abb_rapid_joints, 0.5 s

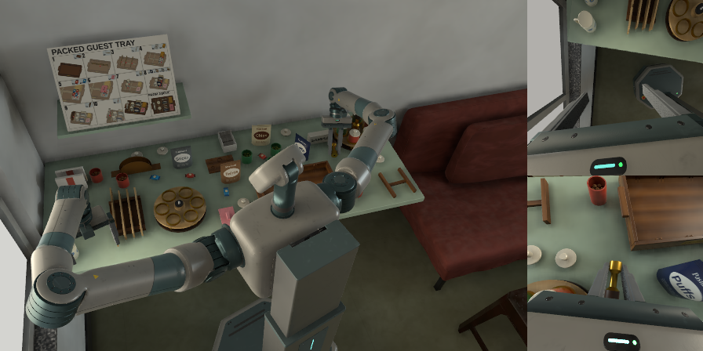R joints 82 66 -102 62 -70 98 26, 479 -609 34, -43 26 -87, 52 85 0, 29. L joints 19 121 -16 128 117 -76 26, 345 493 290, 0 0 -100, 0 -100 0, 128. Torso joints 666. Base. Camera -576 509 1558, 54 -38 -75, -54 -84 4
T_ROB_R: MoveAbsJ [82.0,66.2,-102.4,62.4,-70.3,97.9,25.8], vmax, fine, tool0;
T_ROB_R: g_MoveTo 28.7;
T_ROB_L: MoveAbsJ [18.6,121.4,-15.8,128.3,117.0,-76.2,25.5], vmax, fine, tool0;
T_ROB_L: g_MoveTo 128.0;
Set_torso [666.4];
Set_base [0.0,0.0,0.0];

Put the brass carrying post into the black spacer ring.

T_ROB_R: MoveAbsJ [87.8,79.3,-99.9,91.8,-86.8,85.2,25.7], vmax, fine, tool0;
T_ROB_R: g_MoveTo 19.5;
Set_base [0.0,-0.1,0.0];
